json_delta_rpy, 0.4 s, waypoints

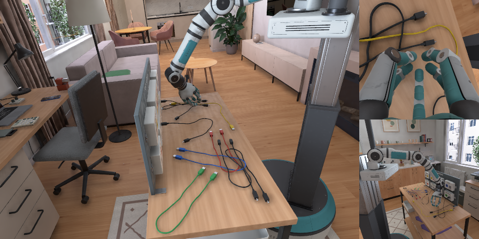R 551 129 858, -24 -54 -80, -77 61 -18, 25, tips 0 -20 147, 20 -6 147, 12 17 147, -12 17 147, -19 -6 147. Base. Camera 21 1221 1410, 45 -75 -48, -88 -47 -9

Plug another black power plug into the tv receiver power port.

{"arm": {"position": {"x": -14.8, "y": -45.1, "z": -20.6}, "rotation": {"roll": 0.4, "pitch": -0.3, "yaw": -15.7}, "thumb": {"thumb_x": 0.0, "thumb_y": 0.4, "thumb_z": -0.2}, "index": {"index_x": 0.1, "index_y": 0.0, "index_z": 0.0}, "middle": {"middle_x": 0.0, "middle_y": 0.1, "middle_z": 0.0}, "ring": {"ring_x": 0.0, "ring_y": 0.1, "ring_z": 0.0}, "little": {"little_x": -0.1, "little_y": 0.0, "little_z": 0.0}}}
